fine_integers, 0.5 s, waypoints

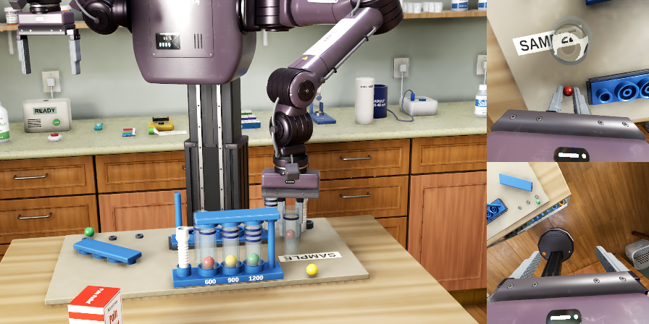R 393 -206 337, 0 0 -100, 0 -100 0, 110. L 453 334 30, 0 -1 -100, 15 -99 1, 19. Base. Camera 1679 588 498, -93 -26 -25, -27 96 -2
39302,-20560,33663,31412,4,-29,11000,45335,33365,2983,31241,2293,22,1922,0,0,0

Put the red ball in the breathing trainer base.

39272,-20584,33690,31417,4,-10,11000,46004,30956,5983,31365,80,69,1731,3,-16,3
